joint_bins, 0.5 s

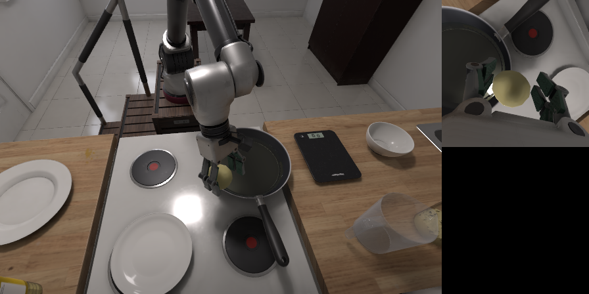R joints 74 23 94 5 45 155, 379 -700 131, 14 -27 -95, -79 -61 6, 79. Camera 318 -975 609, 11 62 -78, 99 -14 3

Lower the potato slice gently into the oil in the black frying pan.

90 134 129 117 159 134 176
